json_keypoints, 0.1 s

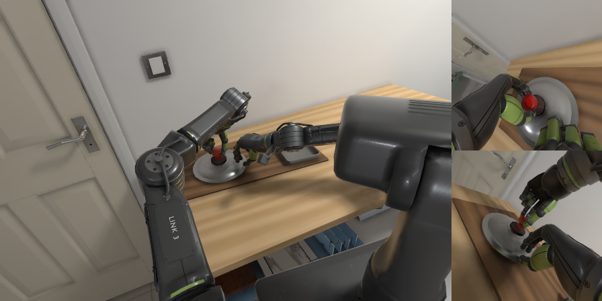R 584 23 38, 35 23 -91, 73 54 42, 11, tips 15 34 125, 24 60 126, 6 60 126, -10 40 66, -21 39 60. L 624 98 78, 1 -1 -100, -71 -70 0, 32, tips 14 -23 124, 24 -70 125, 6 -70 125, -10 -40 59, -21 -40 54. Base. Camera -75 172 531, 83 -12 -55, -23 -96 -14
{"right": {"points": [541.6, -5.3, 146.4, 572.7, 14.5, 31.2, 595.1, 31.0, 44.1], "thumb": [14.9, 34.3, 124.6], "index": [23.8, 60.0, 125.6], "middle": [6.0, 60.1, 125.5], "ring": [-10.1, 40.2, 66.0], "little": [-21.4, 38.9, 59.9]}, "left": {"points": [623.0, 99.2, 197.8, 605.1, 80.3, 77.8, 642.2, 116.6, 77.8], "thumb": [14.1, -23.1, 124.0], "index": [24.1, -70.0, 125.2], "middle": [6.3, -70.1, 124.9], "ring": [-9.7, -40.0, 59.3], "little": [-21.2, -39.7, 53.9]}, "base": [0.0, 0.0, 0.000]}

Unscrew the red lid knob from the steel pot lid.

{"right": {"points": [542.7, -5.3, 137.8, 568.0, 10.2, 19.4, 600.6, 34.1, 37.9], "thumb": [14.9, 20.6, 126.9], "index": [23.2, 60.0, 125.2], "middle": [5.9, 60.2, 125.6], "ring": [-10.1, 40.3, 66.1], "little": [-21.2, 38.9, 59.9]}, "left": {"points": [624.3, 98.5, 196.5, 616.0, 81.4, 76.6, 632.8, 114.9, 76.5], "thumb": [16.7, -34.1, 122.0], "index": [23.1, -65.0, 124.2], "middle": [6.3, -65.0, 123.4], "ring": [-9.9, -40.2, 58.7], "little": [-21.0, -39.7, 52.8]}}
